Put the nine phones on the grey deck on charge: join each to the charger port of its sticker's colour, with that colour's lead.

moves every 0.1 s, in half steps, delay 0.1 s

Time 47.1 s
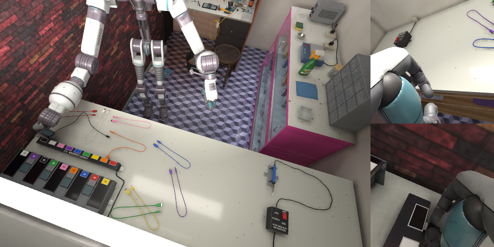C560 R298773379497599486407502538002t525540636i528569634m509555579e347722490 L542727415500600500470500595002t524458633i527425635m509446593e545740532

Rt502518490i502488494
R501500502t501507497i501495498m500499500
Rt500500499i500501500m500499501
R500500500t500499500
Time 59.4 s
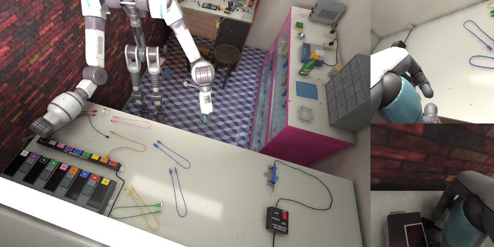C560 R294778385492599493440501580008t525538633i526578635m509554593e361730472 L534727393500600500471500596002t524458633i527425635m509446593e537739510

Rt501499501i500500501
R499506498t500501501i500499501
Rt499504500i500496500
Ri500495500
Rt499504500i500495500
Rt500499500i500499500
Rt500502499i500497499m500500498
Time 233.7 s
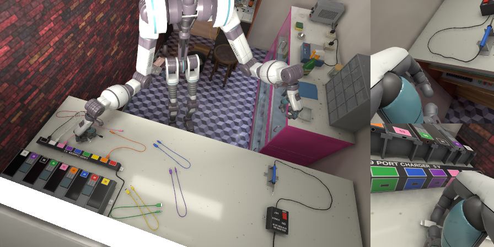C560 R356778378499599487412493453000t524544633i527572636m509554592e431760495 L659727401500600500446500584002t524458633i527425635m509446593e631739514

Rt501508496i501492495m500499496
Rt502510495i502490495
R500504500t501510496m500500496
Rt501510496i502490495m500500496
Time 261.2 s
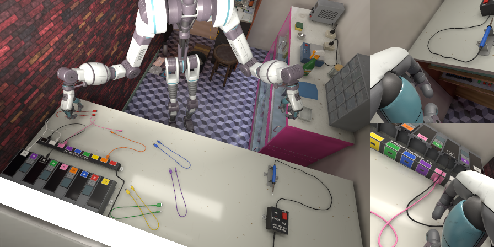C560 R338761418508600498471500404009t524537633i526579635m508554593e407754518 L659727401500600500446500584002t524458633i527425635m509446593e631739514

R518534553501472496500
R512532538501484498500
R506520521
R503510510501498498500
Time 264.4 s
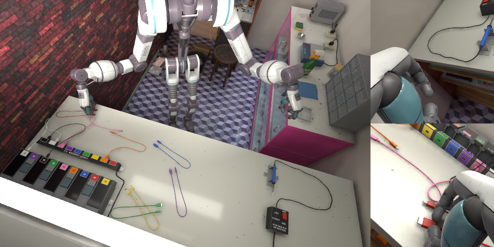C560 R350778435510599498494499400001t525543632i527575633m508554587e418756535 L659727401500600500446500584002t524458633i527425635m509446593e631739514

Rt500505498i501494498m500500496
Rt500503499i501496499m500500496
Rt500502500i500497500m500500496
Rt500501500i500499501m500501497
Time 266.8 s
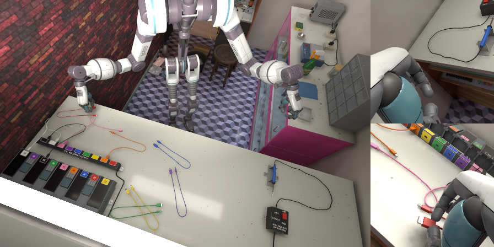C560 R350771435510599500495501400001t524543633i527574635m509556579e415755535 L659727401500600500446500584002t524458633i527425635m509446593e631739514

R480424498e461488481
R476402497499500502500e451484475
R475380495491500513500t500505497i501494497e452482481
R477368492484500522500t500506497i501493497e460482487
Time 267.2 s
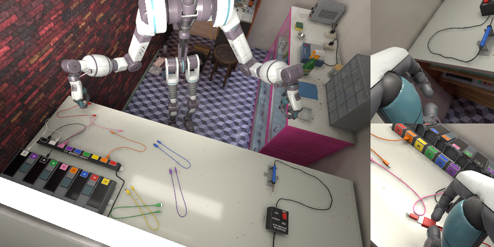C560 R346756434509600499494500400001t524543633i527574635m509556579e407753532 L659727401500600500446500584002t524458633i527425635m509446593e631739514

R479362492479500527500t500507497i501491496e462482486
R481362491480500529500t501509496i502490495e461480483
R481364491482500529500t501510496i502489495e456478478
R479360487480500529500t501511495i502488494e451474471
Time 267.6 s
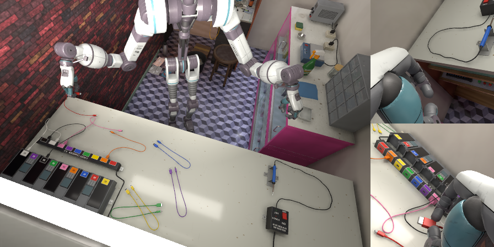C560 R340727432490599486496486401001t524543633i527574635m509556579e399749529 L659727401500600500446500584002t524458633i527425635m509446593e631739514

R479366487480500529500e451472471
R479364487480500529500e450470467
R480366489479500527500
R483374491481500527500
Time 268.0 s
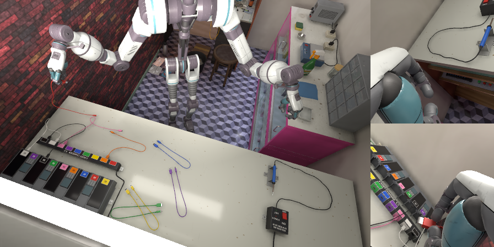C560 R335696429470591472500470404001t524543633i527574636m509556579e388742522 L659727401500600500446500584002t524458633i527425635m509446593e631739514

R483386491483500526500
R483398491486500521500
R485416492490500516500
R488432493493500511500
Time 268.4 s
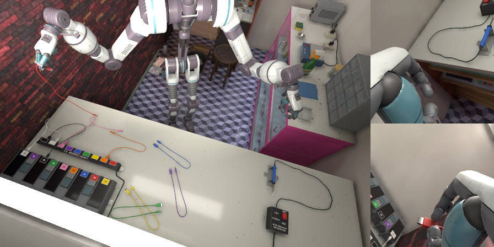C560 R330671427454580461507459409001t524543633i527574636m509556579e377734516 L659727401500600500446500584002t524458633i527425635m509446593e631739514

R490448495t501509496i502490495
R493462496t501506497i501493496
R497480497t501504498i501494497
hold
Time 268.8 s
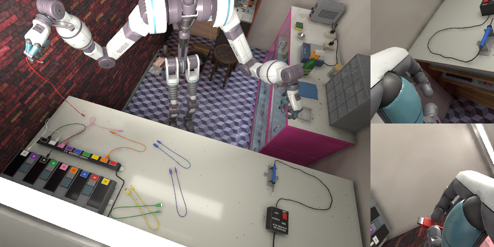C560 R328658425451577459509457410001t524543633i527574636m509556579e370727512 L659727401500600500446500584002t524458633i527425635m509446593e631739514

R500500500
Ri501495497
hold
B502503500
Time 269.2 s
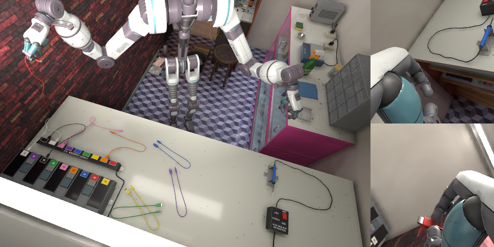C560 R328658425451577459509457410001t524543633i527574635m509556579e370727512 L659727401500600500446500584002t524458633i527425635m509446593e631739514

B505509500
B509516500
B514523499
B517529499
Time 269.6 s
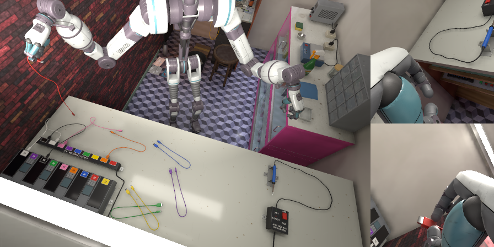C560 R330658424451577458508457410001t524543633i527574635m509556579e373727511 L662726400501600500446500584002t524458633i527425635m509446593e635739513

B518532500
B518532500
B517530499
B515526499
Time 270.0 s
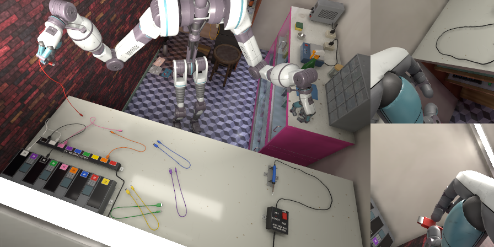C560 R346657419451576459509457410001t524543633i527574635m509556579e388727506 L677727395500600500446500584002t524458633i527425635m509446593e649739508

B512519500
B507512500
hold
hold
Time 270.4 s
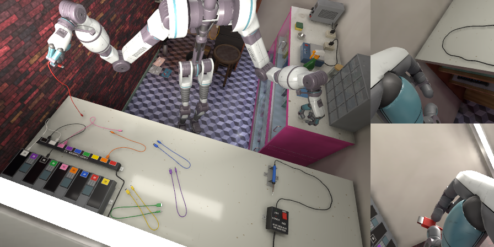C560 R356657416450576459508457410001t524543633i527574635m509556579e398727503 L687728391500600500447500585002t524458633i527425635m509446593e659739505

B500500500
R499496496
R513480481498498499500
R518468471495500497500
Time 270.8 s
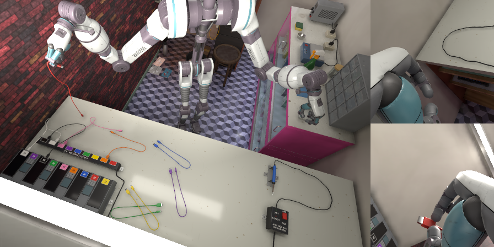C560 R355658417451577459508457410001t524543633i527574635m509556579e397726503 L686726391501600500447500585002t524458633i527425635m509446593e659739504

R513470473489508493500
R507478481481518487500
R504482486471532480500
R507484488460544472500t500506498i501494497
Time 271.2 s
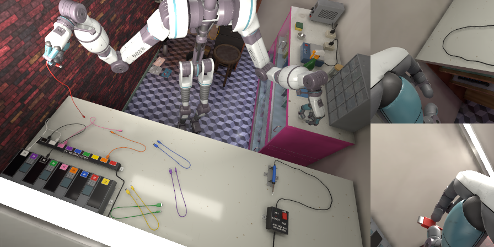C560 R358652411453576456500450414001t524543633i527574635m509556579e396725498 L687727391500600500447500585002t524458633i527425635m509446593e659739504

R510486486455550470500t500507497i501493496
R510486486453554468500t501508497i502492496
R507488489453556468500t501509496i502490495
R505488490455556468500t501510495i502489494
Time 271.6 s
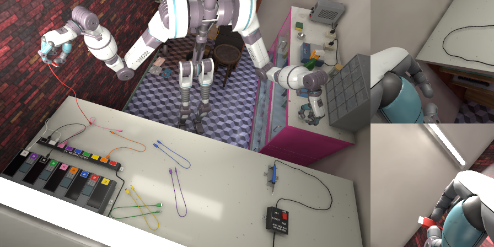C560 R360648408453572449459431440001t524543633i527574635m509556579e406733487 L687727391500600500447500585002t524458633i527425635m509446593e659739504

R505488490455556468500t501511495
R507488489455556468500
R509490487456556465500
R508488485458556465500
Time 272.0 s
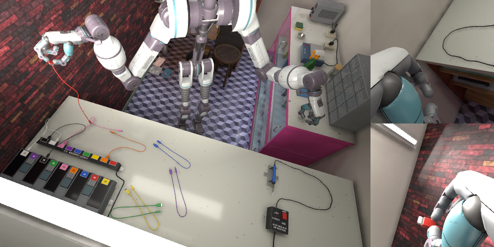C560 R361645405448566446424435494001t524543633i527574635m509556579e420736463 L687727391500600500447500585002t524458633i527425635m509446593e659739504

R508486485458556467500
R508486485463552469500
R507486488472540475500e545464402
R505488490480528483500e551470415
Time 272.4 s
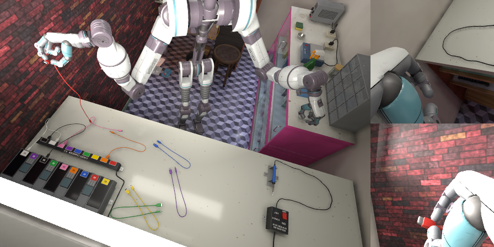C560 R363642402444563447417457536001t524543633i527574635m509556579e427731446 L687727391500600500447500585002t524458633i527425635m509446593e659739504

R504494493491514490500e533482452
hold
Rt501507497i502492496
Rt500504498i501494497
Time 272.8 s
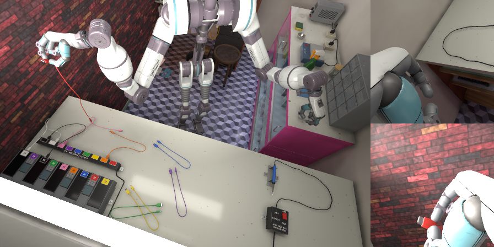C560 R364640401442563448420468550001t524543633i527574635m509556579e434726435 L687727391500600500447500585002t524458633i527425635m509446593e659739504

hold
hold
R501500498
R499500498
